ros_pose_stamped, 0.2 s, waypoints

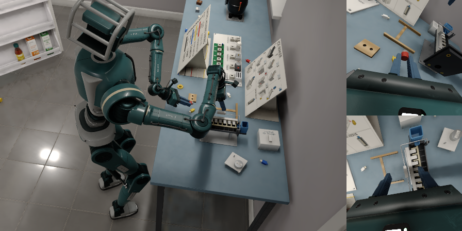R 565 -188 200, 32 -19 -93, -50 -87 1, 70. L 447 -38 84, 82 -31 -47, -24 -95 21, 17. Base. Camera -149 -1064 1371, 29 58 -76, 92 -38 6
right_pose: {position: {x: 0.5651, y: -0.1883, z: 0.1998}, orientation: {x: 0.949, y: -0.251, z: 0.181, w: 0.052}}
right_gripper: {position: 0.0700}
left_pose: {position: {x: 0.4466, y: -0.0384, z: 0.0843}, orientation: {x: 0.856, y: -0.055, z: 0.490, w: 0.152}}
left_gripper: {position: 0.0174}
base: {forward: 0.0000, left: 0.0000, turn_left: 0.000}

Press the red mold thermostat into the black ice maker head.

right_pose: {position: {x: 0.5651, y: -0.1884, z: 0.1997}, orientation: {x: 0.949, y: -0.251, z: 0.182, w: 0.052}}
left_pose: {position: {x: 0.4232, y: -0.0721, z: 0.0814}, orientation: {x: 0.815, y: -0.169, z: 0.535, w: 0.143}}
left_gripper: {position: 0.0000}
